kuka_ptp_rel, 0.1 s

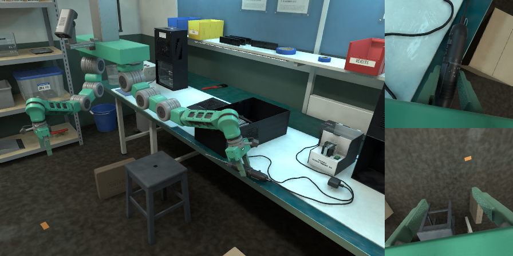R joints -34 15 49 49 120 148 154, 470 77 684, 0 0 -100, 0 -100 0, 104. L joints 91 65 6 34 143 98 -24, -43 1016 768, -12 39 -91, 99 14 -7, 36. Torso joints 29. Base. Camera 799 1557 1454, -62 -65 -44, -72 69 1

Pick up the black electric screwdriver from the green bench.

L: GRIP(0.6)
